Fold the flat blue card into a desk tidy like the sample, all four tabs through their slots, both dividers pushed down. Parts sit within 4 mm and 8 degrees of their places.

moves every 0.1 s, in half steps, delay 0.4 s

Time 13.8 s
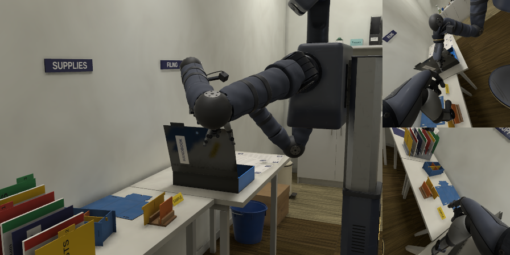C509 R526580644500600500401500483072t515488623i515605624m506544574r490540567l478539560e605587657 L509553591500600500476500403020t516478607i517429607m506456574r490460566l479461560e513529495

B500500524
R499500498 L501500497 B500500532
B500500539
B500500545
B500500551
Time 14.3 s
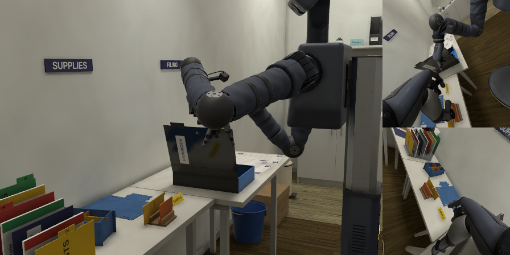C509 R526580643500600500402500482072t515488623i515605624m506544574r490540567l478539560e604587657 L509553590500600500478500403020t516478607i517429607m506456574r490460566l479461560e515529493

B500500557
B500500563
R501500497 L501500497 B500500568
B500500572
B500500576
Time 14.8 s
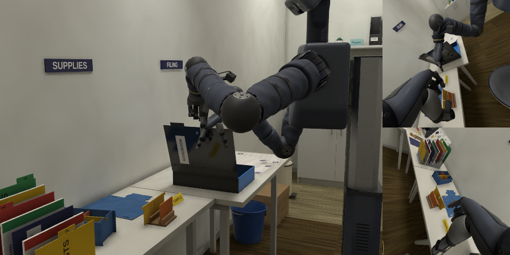C509 R518580627500600500406500467072t515488623i515605624m506544574r490540567l478539560e593587654 L510553572500600500494500400020t516478607i517428607m506456574r490460566l479461560e531529478

B500500579
B500500581
B500500582
B500500582
B500500582
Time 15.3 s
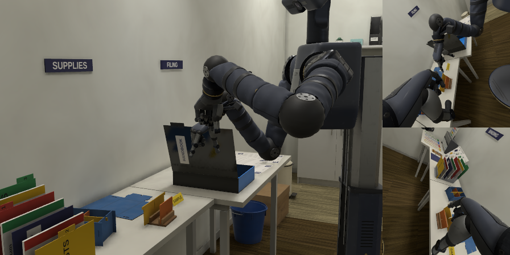C509 R510580600500600500418500443072t515488623i515605624m506544574r490540567l478539560e576587645 L517553544500600500520500402020t516478607i517429607m506456574r490460566l479461560e562529459

B500500581
B500500580
B500500577
B500500574
B500500570
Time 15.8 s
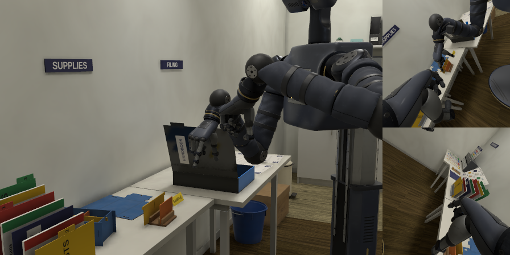C509 R511580566500600500439500421072t515488623i515605624m506544574r490540567l478539560e560587630 L535553516500600500549500413020t516478607i517429607m506456574r490460566l479461560e604529448

B500500565
B500500559
B500500553
B500500547
B500500541
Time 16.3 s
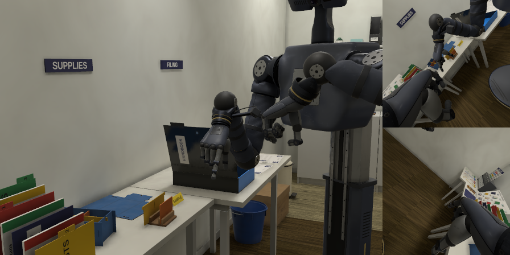C509 R521580536500600500465500406072t515488623i515605624m506544574r490540567l478539560e550587611 L559553495500600500572500431020t516478607i517429607m506456574r490460566l479461560e644529450

B500500534
R498500501 L498500501 B500500526
B500500518
R497500502 L497498502 B500500510
B501500502
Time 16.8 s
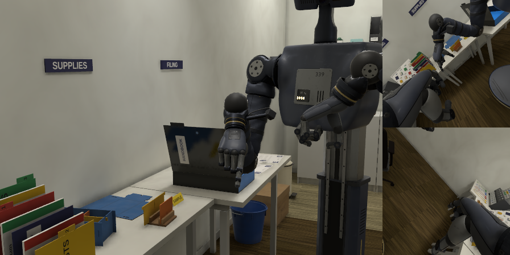C509 R533580519500600500484500401072t515488623i515605624m506544574r490540567l478539560e546587598 L577553485500600500584500446020t516478607i517429607m506456574r490460566l479461560e670529458

L498500501 B507500492
B516500481
R496502498 B526499470
L489504495502500499500 B536499459
R492504498 B544498451
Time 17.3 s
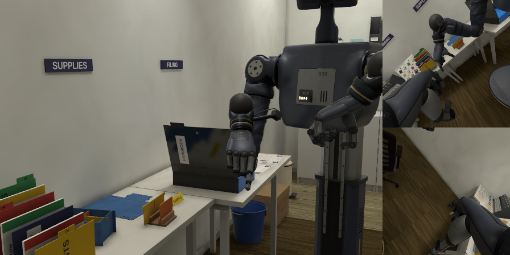C509 R537580514500600500490500401072t515488623i515605624m506544574r490540567l478539560e545587593 L583553483500600500587500451020t516478607i517428607m506456574r490460566l479461560e677529461

B551497444
R497500502 B556497437
B561496433
B565496428
B567495426
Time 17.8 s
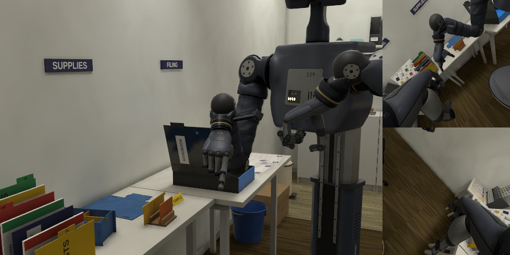C509 R517580514500600500477500403072t515488623i515605624m506544574r490540567l478539560e535587592 L559553478500600500581500441020t516478607i517429607m506456574r490460566l479461560e650530444

B568495425
R498500504500502500500 L498498504 B567495426
B565495429
B562496432
B557496439
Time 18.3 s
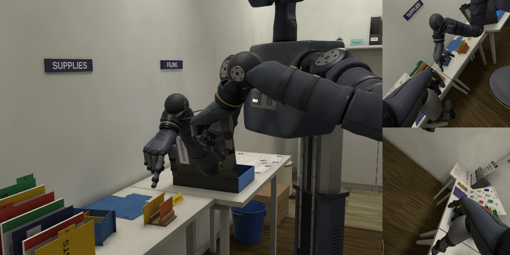C509 R475580521500600500453500412072t515488623i515605624m506544574r490540567l478539560e514587591 L507553475500600500562500422020t516478607i517429607m506456574r490460566l479461560e585530419

B551497444
B543497452
R504498499 B535498462
L507498500 B527499472
B518499482
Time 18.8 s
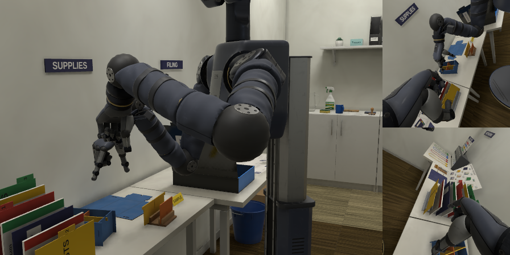C509 R439580538500600500432500427072t515488623i515605624m506544574r490540567l478539560e492587597 L458553485500600500541500409020t516478607i517429607m506456574r490460566l479461560e514530411

B508499491
R505498497500498500500 L508498497 B501499491
B499499481
R504498502 L504498502 B499499465
B500499451
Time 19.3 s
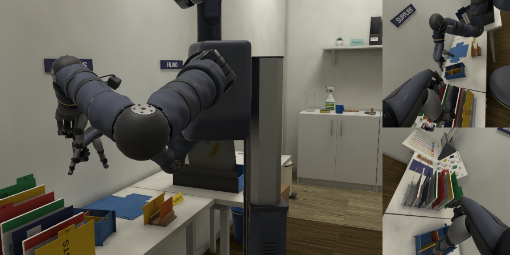C509 R417580553500600500421500439072t515488623i515605624m506544574r490540567l478539560e481587602 L428553498501600500526500403020t516478607i517428607m506456574r490460566l479461560e478530415

B500499441
B500499434
L501498502 B500499430
R506498501 B500499428
R502498503500502500500 B500499429
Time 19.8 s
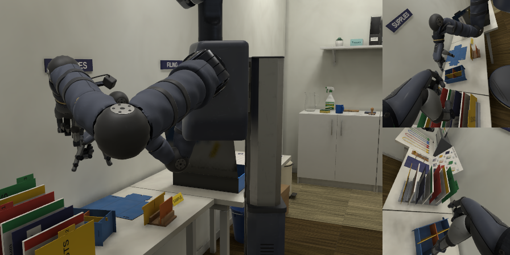C509 R419580562500600500416500445072t515488623i515605624m506544574r490540567l478539560e486587606 L425553507500600500517500402020t516478607i517428607m506456574r490460566l479461560e466530420

R499500503 B499499432
B499499439
R501500497 B499499448
B500499460
L501500497 B500499474
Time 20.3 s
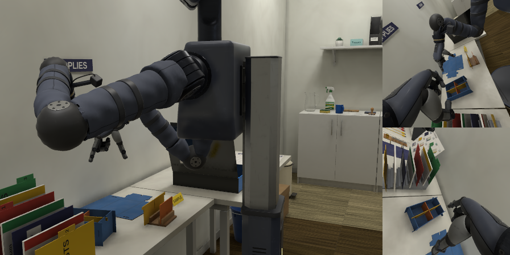C509 R427580590500600500405500470072t515488623i515605624m506544574r490540567l478539560e503587614 L418553535500600500491500400020t516478607i517428607m506456574r490460566l479461560e435530440

R498500497 B499499488
R498500497500498500500 L499500496
hold
R502498499
hold
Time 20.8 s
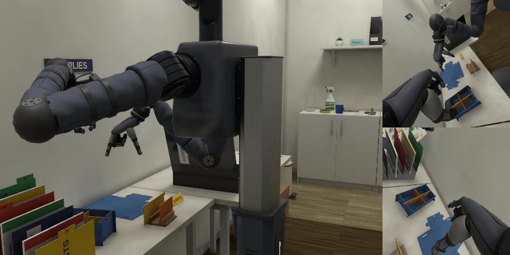C509 R437580607500600500401500488072t515488623i515605624m506544574r490540567l478539560e516587617 L418553555500600500473500404020t516478607i517428607m506456574r490460566l479461560e418530458

hold
hold
hold
R498510511e510498522 L506514513 B500500500
R496520527e519494547 L513532530
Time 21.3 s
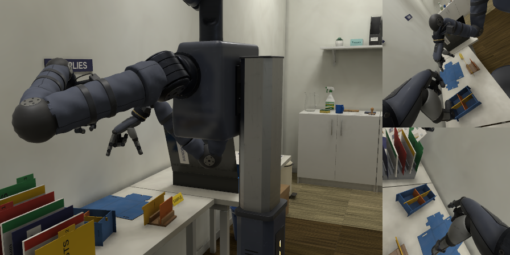C509 R437580607500600500401500487072t515488623i515605624m506544574r490540567l478539560e516587617 L418553555500600500473500404020t516478607i517428607m506456574r490460566l479461560e418529458

R493530540e526490564 L516550549
R492536549e531492557 L520562559
R491542554e532496537 L524572565
R492546556 L526576567
R491548559 L527578569
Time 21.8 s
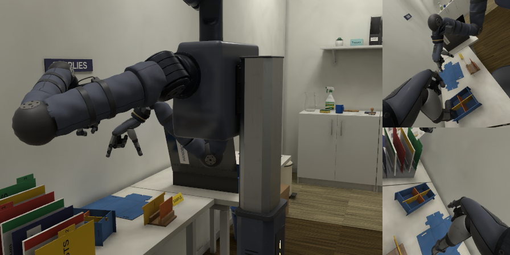C509 R436582609500600500401500487072t515488623i515605624m506544574r490540567l478539560e518586622 L419556557500600500473500404020t516478607i517428607m506456574r490460566l479461560e417532460

R489550563 L526576572
R487552567 L526576572
R489552567 L526578572
R490550564 L525578570
R489548563 L525576570
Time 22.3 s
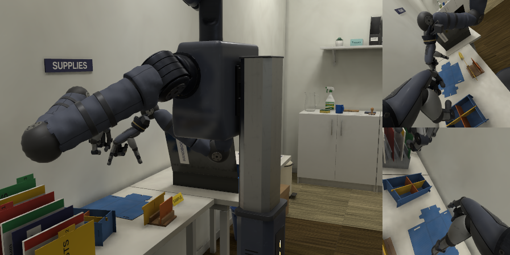C509 R434592622501600500401500487072t515488623i515605624m506544574r490540567l478539560e526585632 L425574573501600499473500404020t516478607i517428607m506456574r490460566l479461560e414546476

R488548561 L527576569
R489546560 L527576569
R492540553 L523572567
R492536546 L520564559
R493528536 L516550545
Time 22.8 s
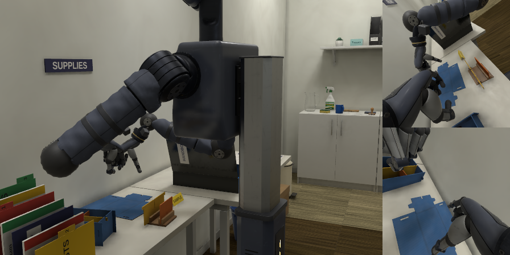C509 R431608642501600499401500487072t515488623i515605624m506544574r490540567l478539560e529583638 L432597595501600499473500404020t516478607i517428607m506456574r490460566l479461560e418559494

R494520528 L511536531
R497512514 L507518514
L502504503
hold
hold
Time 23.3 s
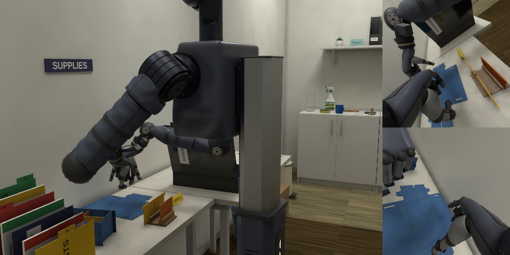C509 R428618656500600499401500487072t515488623i515605624m506544574r490540567l478539560e527581641 L439616612500600499473499404020t516478607i517428607m506456574r490460566l479461560e425568510

L500500500
hold
Li503506503
Li504511496
hold
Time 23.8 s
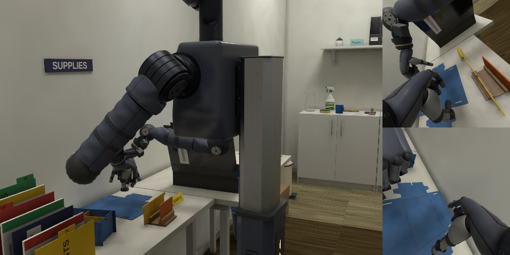C509 R428620658500600500401500487072t515488623i515605624m506544574r490540567l478539560e527581642 L439618614500600500473500404020t516478607i517428607m506456574r490460566l479461560e426569512

Li502511494
Li501510494
Li501509493
Li500509493
Li499508492
Li499507492
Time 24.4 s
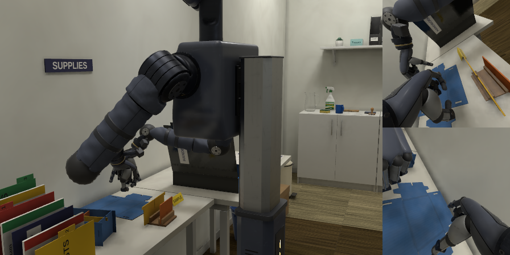C509 R428620658500600500401500487072t515488623i515605624m506544574r490540567l478539560e527581642 L439618614500600500473500404015t516478607i521440603m506456574r490460566l479461560e426569512

Li499506492
Li499506491
Li499505491
Li500504491
R499510498500498500500 L502504499i500504491
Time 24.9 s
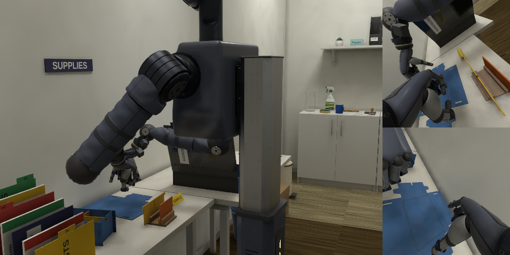C509 R428620658500600500401500487072t515488623i515605624m506544574r490540567l478539560e527581642 L439618614500600500473500404007t516478607i521454592m506456574r490460566l479461560e426569512

R497528492500494500500 L505512497i500504492
R493550483498488501500 L508518494i499503494
R490570478499482503500 L510520493
R489574476499482503500 L510526493i500501498
R491568479501486502500 L512534492
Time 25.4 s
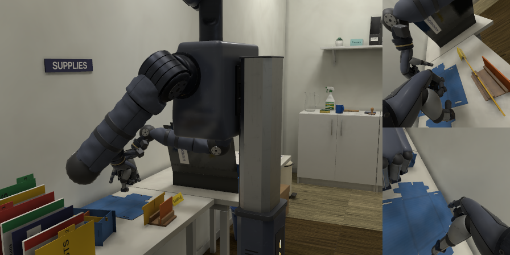C509 R428621658500600500401500487072t515488623i515605624m506544574r490540567l478539560e527581642 L439618614500600500473500404004t516478607i520461578m506456574r490460566l479461560e426569512

R496556486501490502500 L513538491500502500500
R498540494 L515538490
R501526497 L512538492
R500520500500500500500 L508538497
R511522498 L504540499
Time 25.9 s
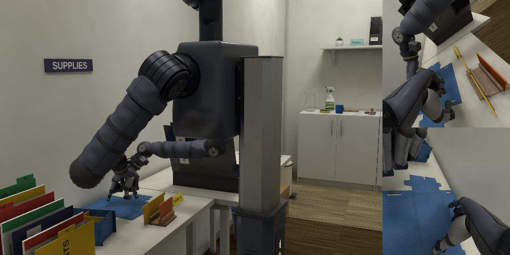C509 R425638652499600499404499473072t515488623i515605624m506544574r490540567l478539560e523581639 L442625612500600500473500404002t516478607i520465572m506456574r490460566l479461560e429571510

R525522491t500503501 L503542501
R536520486t501504501 L500538500
R542522484t504502501 L500528500
R533520488t506503501 L501522502
R517520493t508503502 L499520503
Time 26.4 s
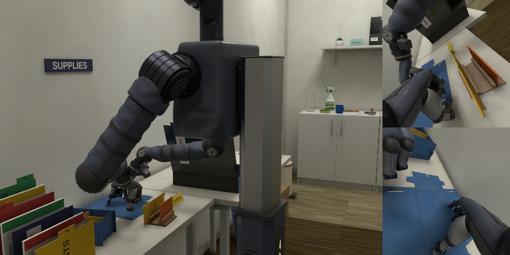C509 R425643651498600500404498471074t513486622i515606624m506544574r490540567l478539560e521581638 L445637610500600500472500404002t516478607i520465572m506456574r490460566l479461560e433574510

R508520497t509503502 L498516501
Rt510503502i501498501
Rt510503502
Rt510503502
Rt511503502i501498501
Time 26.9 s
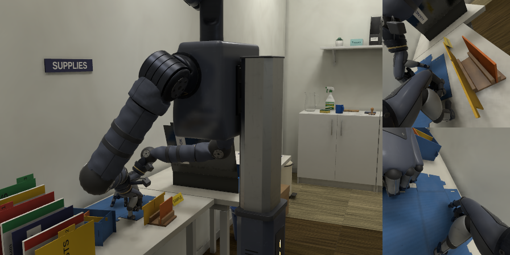C509 R430643649499600501404499471074t510487622i515607623m506544574r490540567l478539560e527583637 L445644610500600500472500404002t516478607i520465572m506456574r490460566l479461560e435576511

hold
Rt512504502
R509520496t512504502i500498501 L497502502
Rt512504502
Rt513504502 L498500504
Ri500497501
hold
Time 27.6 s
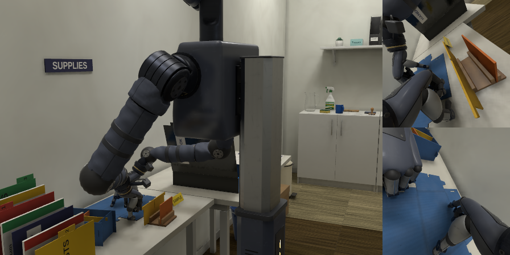C509 R430643649499600501405499470073t513487623i516606624m506544574r490540567l478539560e527583637 L445644610500600500472500404002t516478607i520465572m506456574r490460566l479461560e435576511

Rt513505502i499497501
L497504507500498500500
L494510513500496500500
Rt513505502 L496516512
L499520506
L503514508
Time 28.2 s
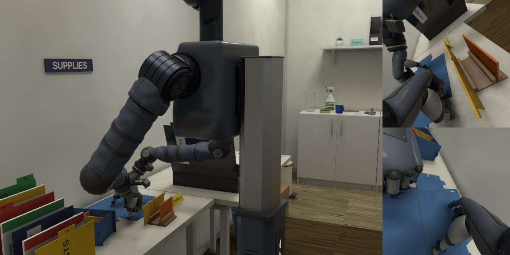C509 R430643649499600501405499470073t514487623i516606624m506544574r490540567l478539560e527583637 L445644610500600500472500404002t516478607i520465572m506456574r490460566l479461560e435576512

R509522492i499497501 L503504512
Rt512506502 L506504513
R506520491 L505502511502500499500
Ri500497501 L503498508509500496500
Rt512507502 L502494506518500495500
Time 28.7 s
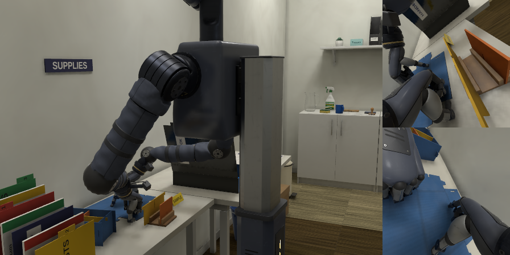C509 R430643649499600501405499470073t516487623i515606624m506544574r490540567l478539560e527583637 L444648613500600500474500404002t516478606i520465572m506456574r490460566l479461560e437577515

Rt511508502 L503492505524500493500
Ri501498501 L503488505528500491500
Rt511509502 L502484506526500492500
L499482506520500494500
Rt511510502 L499480506514500496500
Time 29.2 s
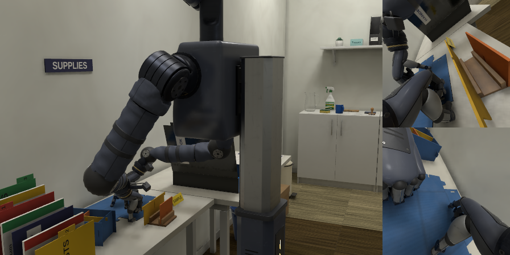C509 R429643649499600501405499470074t516486622i514605624m506544574r490540567l478539560e527583637 L445647614502600506474506404004t516480608i520465572m506456574r490460566l479461560e437577513

L498478508512500497500
Rt511510503 L495472511
Rt509511503 L492468513
Ri501498500 L488468511
Rt506511503 L484470508
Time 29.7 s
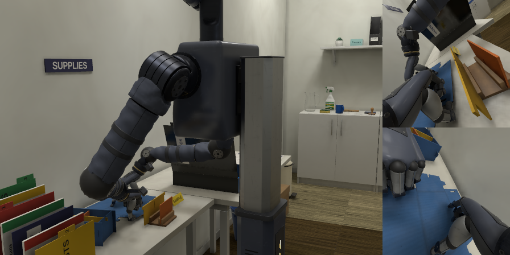C509 R430643649499600501405499470074t517486622i515605624m506544574r490540567l478539560e527583637 L445643615507597525474526407005t517480608i520465572m506456574r490460566l479461560e436577506

L478470510e481486503
Rt505511503 L477474513e480486506
Rt504512503i501500500 L477478513e484488508
Rt503512504i500501500 L476480514
Rt502512504 L473484513
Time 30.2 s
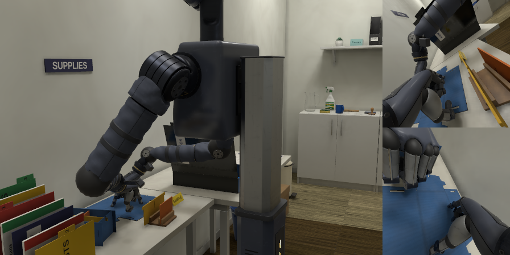C509 R430643649499600500405499470073t520486623i516604624m506544574r490540567l478539560e527583637 L442634617508596528474529408002t517478607i520465572m506456574r490460566l479461560e434576506

R507522496 L473488513
Rt501512503 L472490516
Rt501512503 L472492516
Rt501512503 L477496513
Rt500512503 L481498511
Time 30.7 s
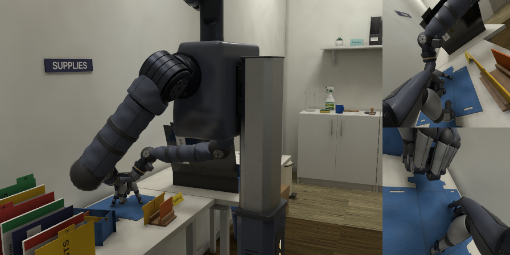C509 R430643649499600500404499471073t519487623i515605624m506544574r490540567l478539560e527583637 L437629620508596528474529408002t517478607i520465572m506456574r490460566l479461560e430572508

L488500508
Rt500512503
Rt499513503
hold
Rt499512503
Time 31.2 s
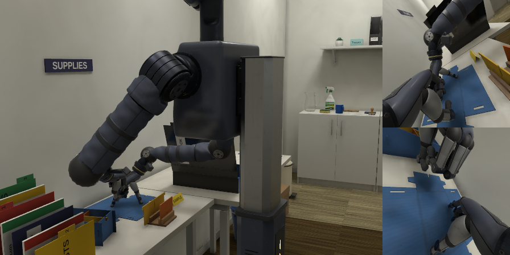C509 R430643649499600500404500471073t517487623i515606624m506544574r490540567l478539560e527583637 L431626623508596528475529408002t517478607i520465572m506456574r490460566l479461560e428570512

Rt498511503
L497504502
Rt498510503 L497506502
Rt498510502
Ri502498501
Rt498510503
hold
Rt497510504 L503506498496500501500
